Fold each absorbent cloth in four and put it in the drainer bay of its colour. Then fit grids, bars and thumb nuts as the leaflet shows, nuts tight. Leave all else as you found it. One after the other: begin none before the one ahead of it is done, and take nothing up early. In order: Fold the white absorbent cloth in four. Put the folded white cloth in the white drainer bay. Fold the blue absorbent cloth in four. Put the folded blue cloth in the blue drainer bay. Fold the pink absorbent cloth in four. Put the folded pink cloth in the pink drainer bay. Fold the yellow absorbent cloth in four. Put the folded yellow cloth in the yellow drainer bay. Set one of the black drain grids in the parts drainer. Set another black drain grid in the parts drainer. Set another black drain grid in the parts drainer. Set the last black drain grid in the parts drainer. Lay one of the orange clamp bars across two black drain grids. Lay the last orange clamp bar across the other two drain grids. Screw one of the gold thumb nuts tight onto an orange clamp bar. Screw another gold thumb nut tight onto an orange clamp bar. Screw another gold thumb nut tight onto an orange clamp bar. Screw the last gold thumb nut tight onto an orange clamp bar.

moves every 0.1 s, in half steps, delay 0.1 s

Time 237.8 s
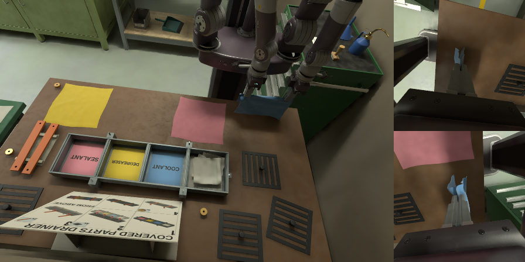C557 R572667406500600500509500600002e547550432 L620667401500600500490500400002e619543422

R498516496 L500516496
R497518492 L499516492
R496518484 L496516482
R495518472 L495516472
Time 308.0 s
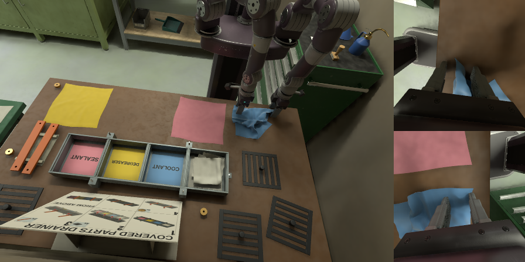C557 R573703414500600500510500600039e563578428 L619703411500600500490500400051e619576411

R498504502500500500493 L500498502500500500493
hold
hold
hold
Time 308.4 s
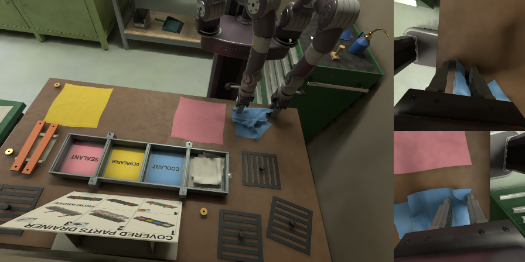C557 R573703414500600501510499600033e562578428 L619703412500600500490500400044e619576411

R498504502498500498495 L498498502500500500493
hold
hold
R498504502500500500493 L500498502500500500492
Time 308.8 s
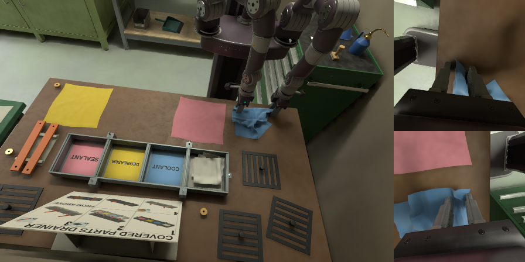C557 R573703414500600500510500600028e562578428 L619703412500600500490500400037e619576411

hold
hold
L498500500
R498504500500500500495 L498500500500500498492
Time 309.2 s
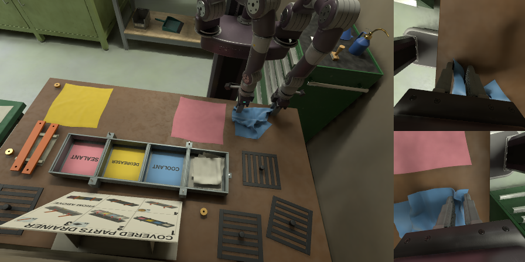C557 R573703414500600500510500600021e562578428 L619703412500600500490500400029e619576411

L498498502
hold
hold
R500504502498500500494 L498498500500500500492
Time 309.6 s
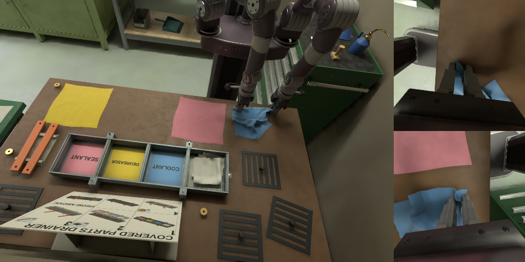C557 R573703414500600501510499600017e562578428 L619703412500600500490500400021e619576411

hold
hold
hold
R498504502500500500496 L500498502498500500495
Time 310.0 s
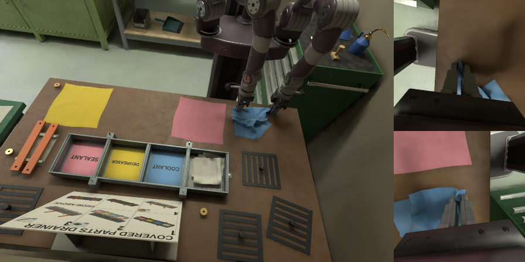C557 R573703414500600500510500600011e563578428 L619703411500600500490500400013e618576411

hold
L500500502500500500500
hold
L498498502
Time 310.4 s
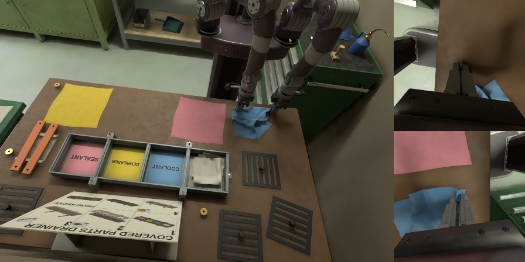C557 R573703414500600500510500600010e563578428 L619704411500600500490500400007e619576411

hold
R498504502500500500495 L498498502500500500495
hold
hold
hold
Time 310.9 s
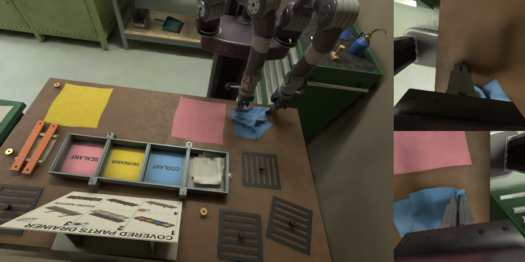C557 R573703414500600500510500600008e563578428 L619703412500600500490500400003e619576411

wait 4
R498500502 L498494502
R498494502 L498490502
R498486502 L498486502
R498480502 L500482502
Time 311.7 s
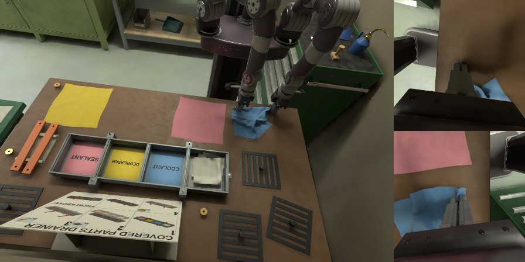C557 R573702414500600500510500599007e562577429 L619702411500600500490500400003e619574412

R498476504 L500478504
R499472506 L498474504
R501468506 L498470502
R499464508 L498464504
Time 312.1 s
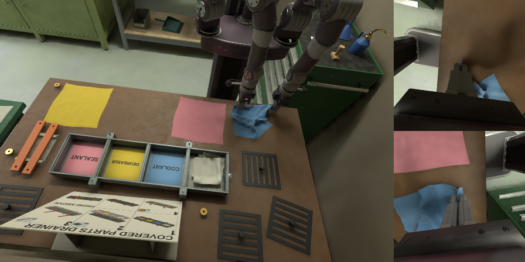C557 R573697414500600500510500600007e561572431 L619697412500600500490500400003e619569415

R499460510 L499460506
R499460510 L499460508
R501474508 L499474506
L500490502
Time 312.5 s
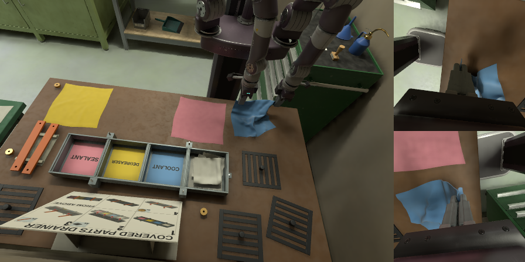C557 R573689416500600500510500600007e559566435 L619689413500600500490500400003e619562420

hold
hold
L498498502
R498498502
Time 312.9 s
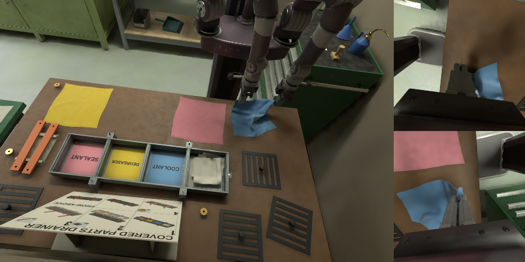C557 R573690416500600500510500600007e559566435 L619689412500600500490500400003e619562420

R498494502 L498494502
R496478502 L498478502
R496460504 L498460504
R497450506 L498450504
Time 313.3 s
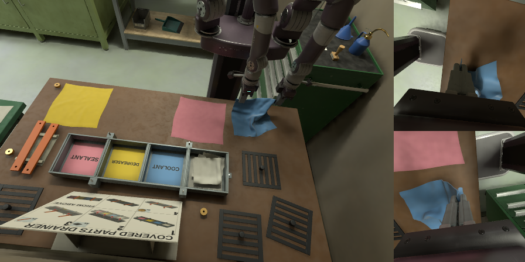C557 R573685416500600500510500600007e558562437 L619685413500600500490500400003e619558422

R497448508 L501448506
R497448508 L501448506
R497448508e490480517 L499450506e502458536
R497450510e481468532 L499450506
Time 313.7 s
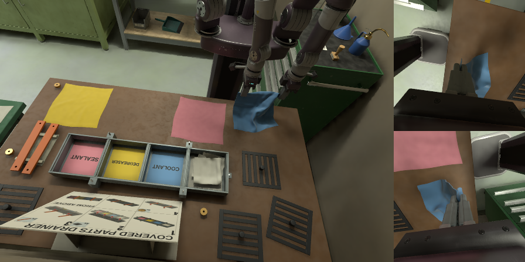C557 R572675417500600500510500600007e554554442 L620675413500600500490500400003e619549431

R497448510 L499448508
R497448512 L499448510
R497442512 L499444510
R497442512500500500500 L501444512
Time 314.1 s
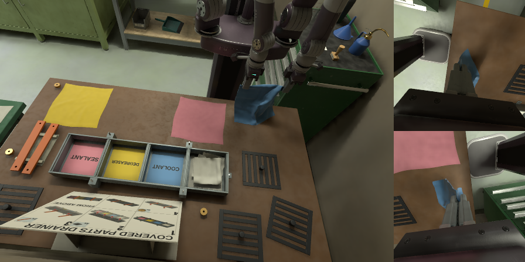C557 R572663419500600500510500600007e550547450 L620663415500600500490500400003e620541442

R499442514 L501442512
R500444516 L500444516
R500446518 L500448516
R498454518 L500454518
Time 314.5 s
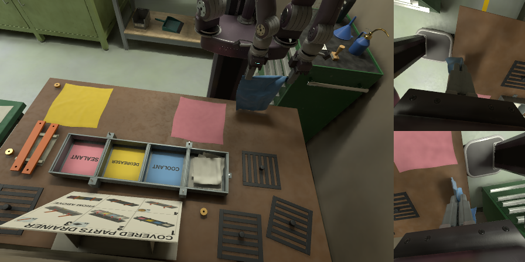C557 R572652422500600500510500600007e544541458 L620652417500600500490500400003e620535456

R498462518 L500462518
R500470520 L502470520
R500474522 L502476520
R500478524 L502478522
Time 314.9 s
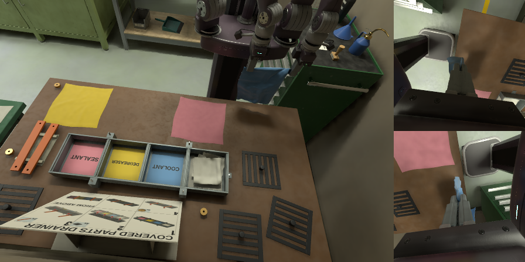C557 R572645426500600500510500600007e541538465 L620645421500600500490500400003e620533466

R501482526 L500480524
R501484528 L501482528
R501484528 L501486530
R501488530 L503490530
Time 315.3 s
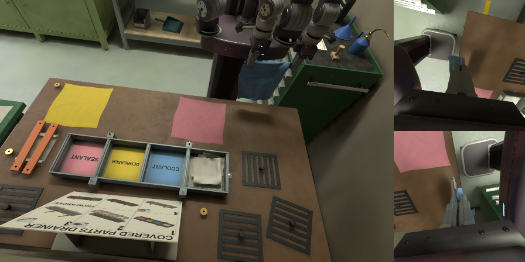C557 R572641432500600500510500600007e538536469 L621641427500600500490500400003e621532474

R503492528 L503494530
R500498520e499490506 L502496520e500502518
Le501504510
hold
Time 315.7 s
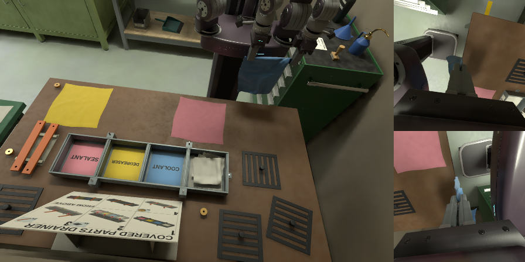C557 R572641436500600500510500600007e537535472 L621640431500600500490500400003e621533479

hold
R500498498
hold
hold
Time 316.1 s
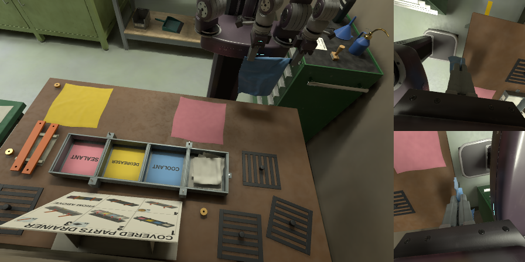C557 R572641435500600500510500600007e537535472 L621640431500600500490500400003e621533479

hold
hold
hold
hold
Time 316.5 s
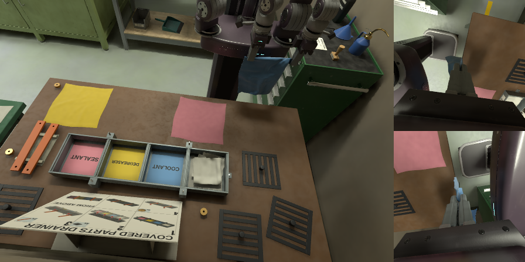C557 R572641435500600500510500600007e537535472 L621641431500600500490500400003e621533479

hold
hold
hold
hold
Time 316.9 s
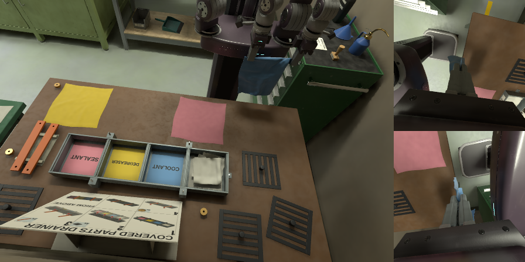C557 R572641435500600500510500600007e537535472 L621641431500600500490500400003e621533479

hold
hold
hold
hold
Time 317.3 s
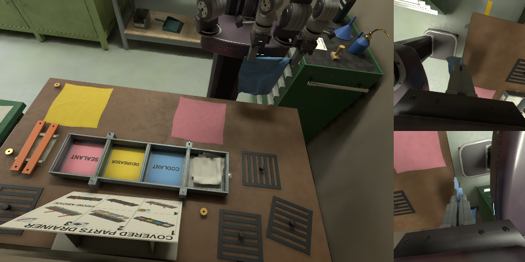C557 R572641435500600500510500600007e537535472 L621641431500600500490500400003e621533479

hold
hold
hold
hold
